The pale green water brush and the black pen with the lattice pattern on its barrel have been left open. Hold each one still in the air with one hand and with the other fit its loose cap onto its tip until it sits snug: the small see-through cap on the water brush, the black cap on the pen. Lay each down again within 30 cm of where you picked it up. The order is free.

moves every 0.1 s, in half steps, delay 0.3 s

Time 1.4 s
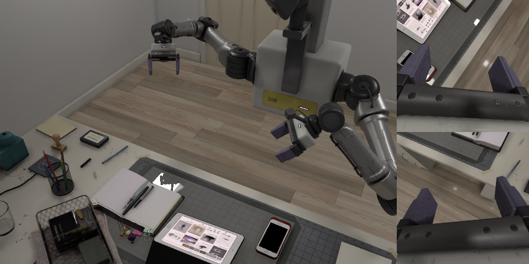C538 R468684577503561421400497494094e511683677 L559690472422563505503495600094e650715443

hold
B501500496
B503500486
B506500471
B509500457
B511501445
B513501435
B515501427
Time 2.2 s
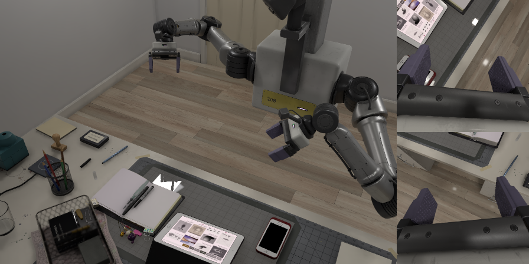C538 R468684583499561421400497499094e514683679 L553690473423563510509495600094e644715440

B515502423
B515504423
B514504425
B513504429
B511504437
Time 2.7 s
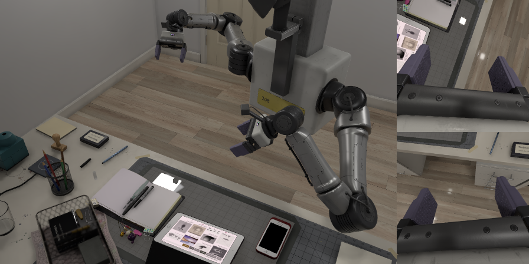C538 R472684608479561424403497524094e540683690 L527690480427562528533495594094e610715426

B508504448
B506503461
B504502475
hold
hold
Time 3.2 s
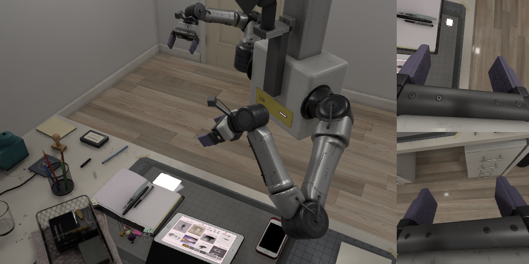C538 R483684629462561430411497545094e569683693 L508690492436563544553495584094e574715421

hold
hold
hold
hold
R480510478500500500462 L487508498499490496462
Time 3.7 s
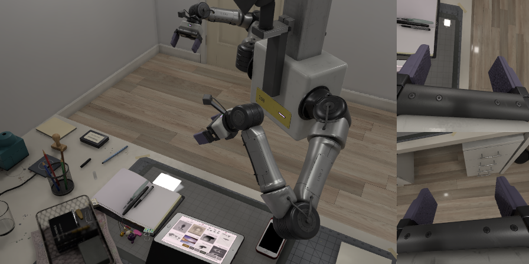C538 R485684631461561431412497548094e574683693 L506690493437563546556495583094e568715421

R455524454 L472518496498480491500
R429534429 L456526494496470487500
R417540416501502499500 L448532491496462484500
R412544407e361474503 L445534491495456486500
R412546407 L447534489495456486500
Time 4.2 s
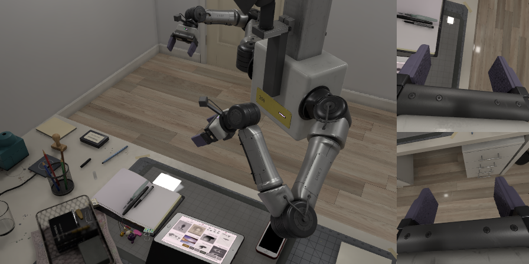C538 R479687625461561431412497548086e569681694 L502692493436566539548494588089e566715421

R412544407 L447534489495456488500
R410544406500502500500 L447534489496454490500
R409544407 L448534491496454493500e462482521
R410544409500502500500 L449534492495454494500e466460510
R409546407500502497500 L449534489494454497500e467448506
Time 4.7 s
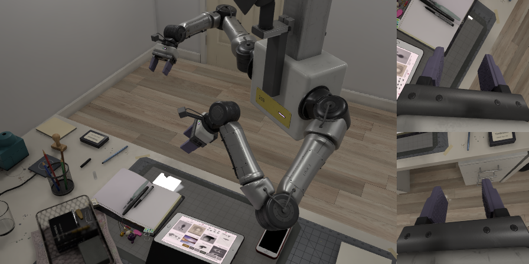C538 R456699601461562432412498548056e534674693 L488701490435575511510494599056e555714428

R409546407 L449534489494454500500e464450514
R409546407 L449534489494454500500e462450518
R409544407 L451534491493454501500e459450524
R409544410500504500500 L451534491493454504500e458452531
R408546408 L452534492494456505500e457456536
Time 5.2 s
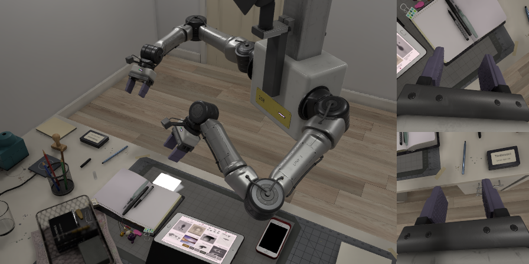C538 R433710577462563432413499549056e499681679 L475710488439577481469499595056e546705432

R408544408 L452532492493456507500e457458542
R409544407501502499500 L452534492491456508500e456460549
R409544410 L454534491491456511500e457462553
R412544413 L455534492490458512500e461466555
R427536426 L462526494491466511500e465474554
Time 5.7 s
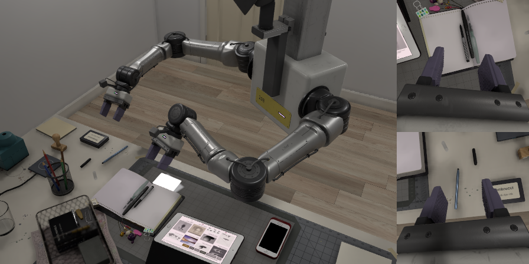C538 R410722553461563433413500550056e476690654 L462719485450573453433502574056e535693440

R447526448 L473518497494478508500e477478537
R471514475501502501500e486506456 L487510498498490504500e487486518
R490506493e494494484
R497496500500502500500e500492497 L500500500500500500500
Re501500501
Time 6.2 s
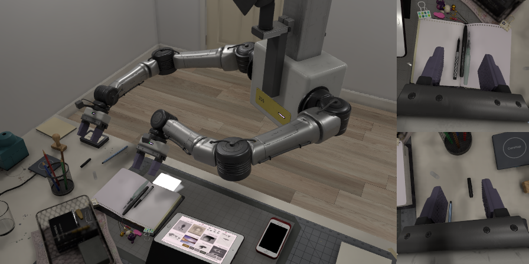C538 R392732535461564433414500550056e464697628 L452726484460564434414500552056e525685453

R499498501
hold
R500500500500500500470 L500500500500500500468
R499508499 L499514493e499494501
R496518496 L498530486e499490501
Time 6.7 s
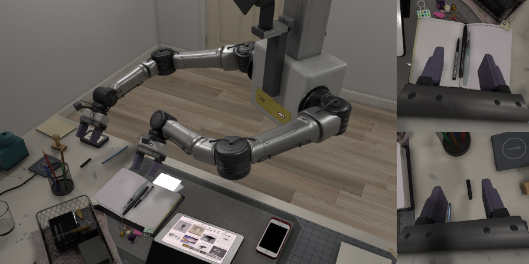C538 R392732534461564434414500551056e464697626 L452727484461564434414500551056e525685454

R493528493e499516487 L497544479e503504497
R493534493 L495554474e505522493
R493538493 L497560473
R493534493 L495556474
R492538491500498500500 L494548479
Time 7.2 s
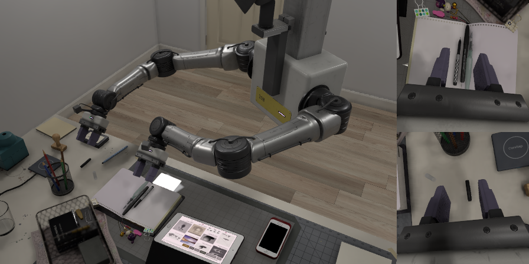C538 R390736533461564434414500551042e464698624 L451733481461564434414500551036e525684454

R492536491 L496534484500498500500
R492536491 L499526493
R493536493 L499522499
R493530495 L500514500
R496522496 L503508500
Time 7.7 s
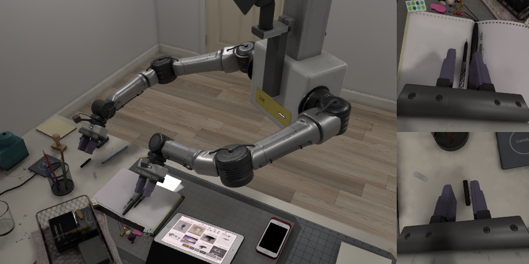C538 R389745531462564434414500550026e464703620 L450745475462564434414500550024e526691453

R497518497 L506504497
R500518500 L507502496
R500516500 L509502495
R500516500 L509504495
R500512500 L509508495
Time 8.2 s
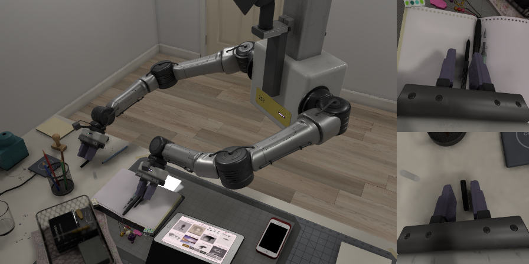C538 R387752530462564434414500550026e464707616 L451748475461564434414500550024e526693453

R501508499 L507512496
L506514495
L507512496
hold
hold
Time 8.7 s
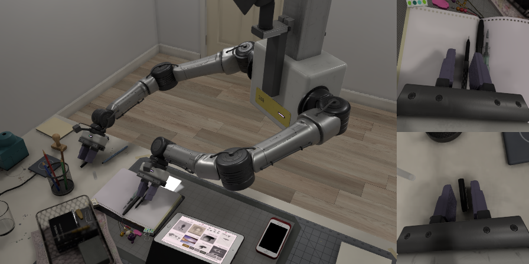C538 R387755530461564434414500550026e464709615 L452749474461564434414499551024e527693452

hold
R501500501500498500474 L500502500500500500476
hold
R500500500500500500500
R500500500
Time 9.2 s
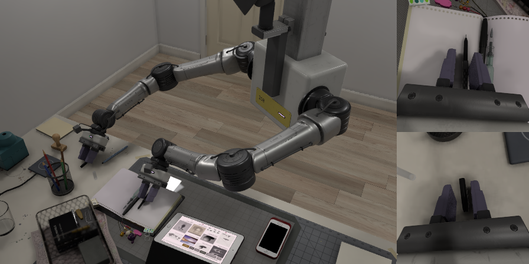C538 R387755530462564434414500550026e464709615 L453750474461564434414500550024e527694451

hold
L500502500
hold
hold
R500498500 L500500500500502500500
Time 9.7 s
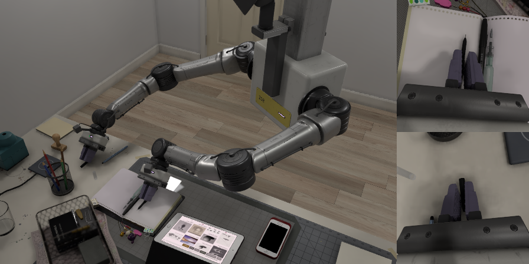C538 R387755530462564433413500550010e464709615 L453750473461564434414500550008e527694452

R500484500498496504500 L499492501500506500500
R503464497497490508500 L499482501500512500500
R515448489496478517500 L497468503500524500500
R528440480493468525500 L496460504500538500500
R542444469492458532500 L497456508500548500500
R555452463489454535500 L500460511501554499500
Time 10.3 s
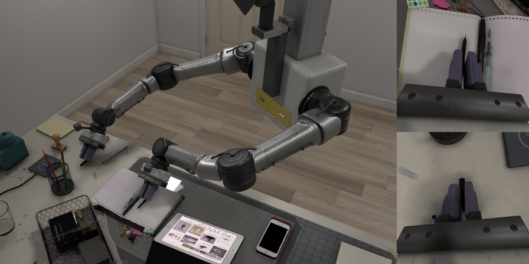C538 R388752530462562432412498547010e464708616 L453748474459564435416500554007e528693450

R561458460490452536500e507516510 L501460516500556500500e535458452
R560458461489452538500e510528502 L502458517500558500500e536456453
R558458460489450538500e510530493 L502458520500558500500e537460458
R561462460490450536500 L505462517501556499500e538464459
R563460459489450538500 L508462520501556501500
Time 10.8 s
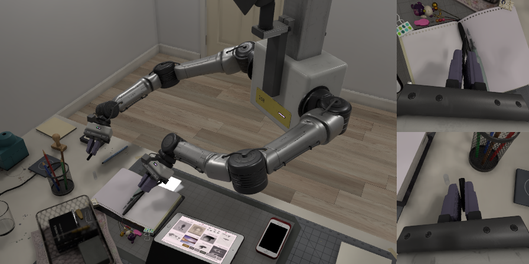C538 R399738522474548416404475515010e466710621 L452738476436564458445500583007e535683439

R562460462489452538500 L506460521501556501500
R561462463489452538500 L506460521500556500500
R561460463490452539500 L508460520500556500500e529450481
R560462464491452538500 L509462519500556500500e523440490
R562464464491450538500 L510462520501556499500e517428501
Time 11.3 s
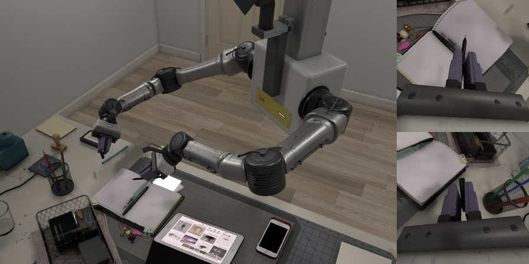C538 R415728512500534406420444479010e468716618 L453727481423564494493500600007e544674429

R567472466490450536500 L509466516501548499500e511424512
R567484466490452536500 L507474513500536500500e503434519
R558492471492466527500 L504486507e499462514
R543496479495482515500 L501496504500506500500
R523502490500492506500 L501502501500502500500
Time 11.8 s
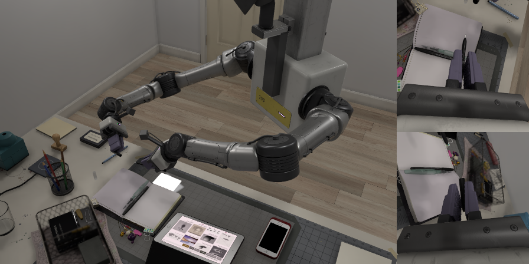C538 R431718503530531410458420458010e467717608 L456718486430564531540500592007e550658427

R509502498
L500500500
hold
R500500500
R504498499
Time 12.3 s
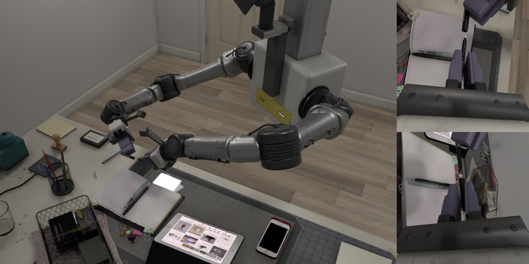C538 R440717498541533415477414456010e467717604 L456716487433564536548500588007e550653429

R509496498
R514498495
R516500494
R520500490
R523500487
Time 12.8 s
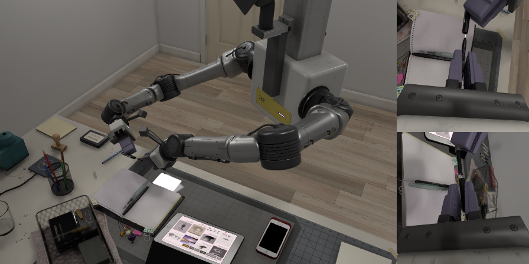C538 R442717498541533415476414456010e467717604 L456716487433564536548500588007e550653429

R526500487
R526500487
R526500487
R525500485
R519500488 L499500501
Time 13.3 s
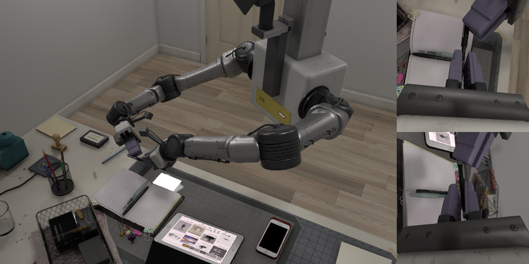C538 R447717495541533415476414456010e467718604 L456716487433564536548500588007e550653429

R514500492 L496500501
R513500493 L493500504
R514500492 L491500505
R516498491 L488498505
R517498489 L487498507
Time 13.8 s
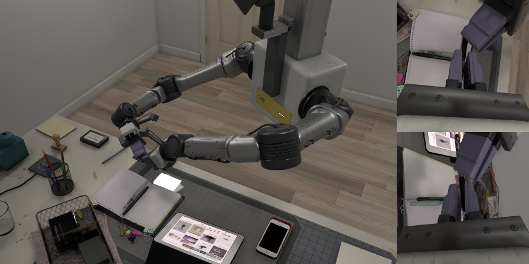C538 R452717493540533414476414456010e467719604 L456716487433565536548500588007e550653429

hold
hold
R514500492497494497500 L491500505
R510500493 L493500504
R507500496 L494500503
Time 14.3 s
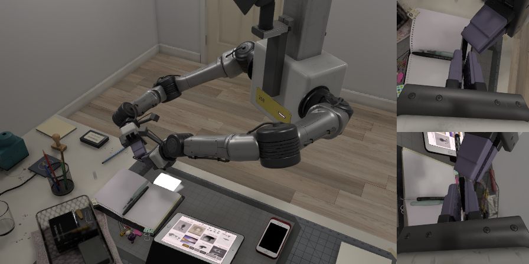C538 R452717493539533414476414456010e467719605 L456716487433565536547500588007e550653430

R503498497 L496498501
L497500500
hold
L499500501
hold
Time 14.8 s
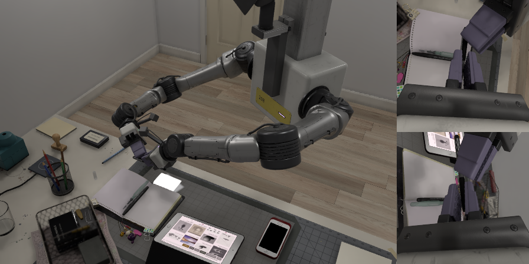C538 R452717493540532414476413456010e468719604 L456716487433565536547500588007e550653429

R503498500500498500526
hold
hold
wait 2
R501500499
hold
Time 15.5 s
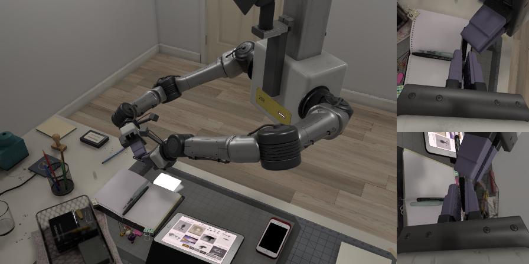C538 R452717493541532415476413456011e468719604 L456716487433564536547500588007e550653429

hold
R499498501
R500494511
R499488523 L499502499500498500500
R493484537 L500512492500486500500
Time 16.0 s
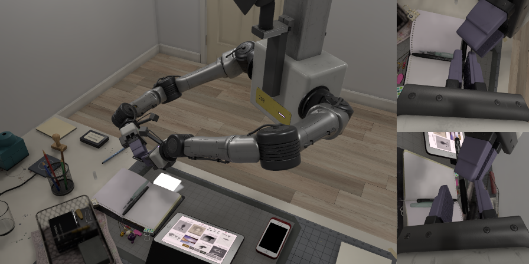C538 R452717492541532415476413456036e468719604 L456716487433564536548500588007e550654429

R484484545501502499500 L502524485500470500500e501548483
R474486540503510492500 L501536475500452500500e499568482
R465492533505522482500 L500542467500436500500e491578490
R449500530510536472500 L500546465500430500500e483578499
R439510531514544462500 L502544463500428503500e475560512
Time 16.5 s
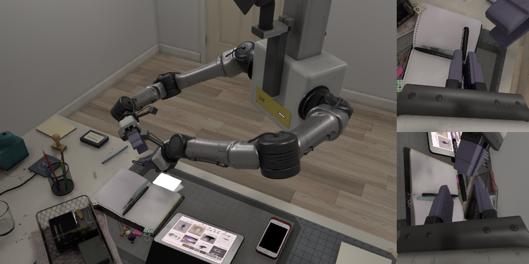C538 R450714500540532414475414456036e467718609 L456719485428564526535500594007e550658427

R432524524516550458500 L503546465500428500500e466546526
R432536511516552458500 L506546465500428500500e462542532
R433544504516552458500 L507548466499428499500e457544539
R433544504514552460500 L508548471500428500500e456544546
R435548506516550458500 L509554478500428500500e454546550
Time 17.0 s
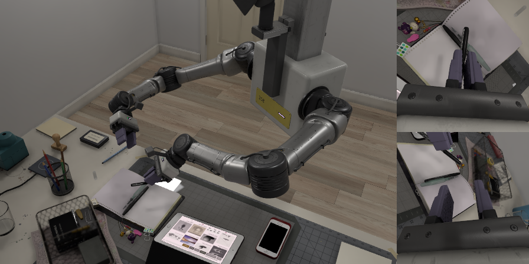C538 R436717507518534408437432463036e467715619 L457731476426564480473500596007e545675428

R433546507516550458500 L511552485499432499500
R436550507516552458500 L507546490499444499500
R436542507514552460500 L504528496500458500500
R436548507516552458500e489470470 L503524497500478500500
R439546507516550458500e487470463 L501518499
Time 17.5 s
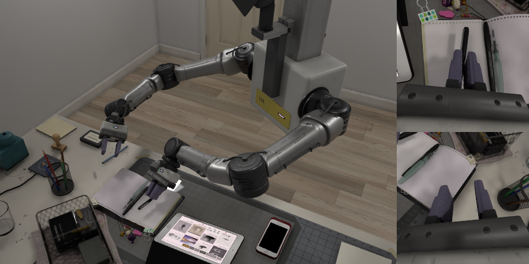C538 R418729508491546411406466492036e466711619 L459744470452564440422500562007e535687439

R450538505513542467500e492482464 L500514497
R466530504510532475500e493494469 L500510500
R481514503505518487500e496494484 L501504501500500500500
R493504501502506496500
R499500501
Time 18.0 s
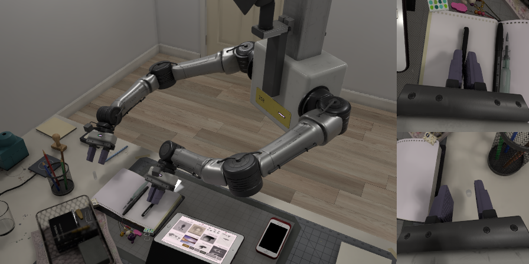C538 R404740510474562426405497530036e463705612 L459749469461564434414500551007e531692445

hold
L500500500
L500500500500500500524
hold
hold
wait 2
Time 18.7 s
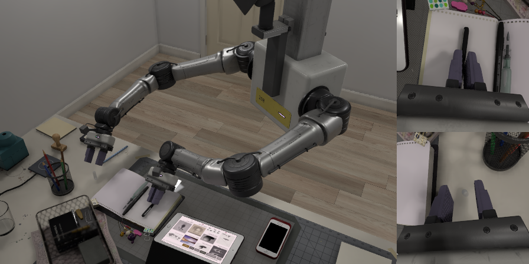C538 R402741510473564428406500535036e462704610 L460749469461564434414500551007e531693445

hold
L500496500
L500476500
L498454504
L490446528504498504500
